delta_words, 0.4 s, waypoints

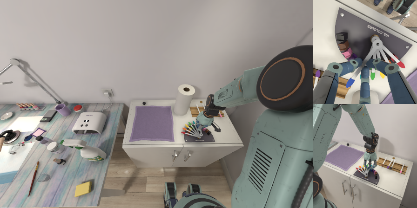R 292 632 337, 1 100 1, -100 0 8, 8, tips 0 -15 147, 10 6 147, -8 5 147. Base. Camera 697, 0 76 65, 100 0 0

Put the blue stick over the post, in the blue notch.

R left 1 down 3 cw 1 close 8t500504498i498498499m501497499 B500500500
